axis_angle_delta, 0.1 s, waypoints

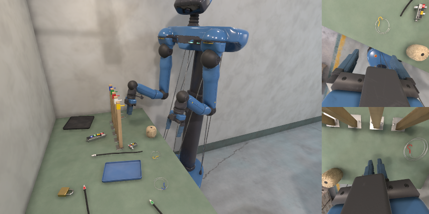R 411 -217 111, 16 0 -99, 0 -100 0, 14. L 329 216 150, 22 0 -98, 0 -100 0, 94. Base. Camera 927 836 700, -56 -71 -42, -80 60 5

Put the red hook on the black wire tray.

right position: -0.7 -2.6 0.0; rotation: 0.19 0.02 -0.98 24.5
left position: 0.0 0.0 0.0; rotation: 0.54 0.84 0.01 0.2
base: 0.0 0.0 0.0
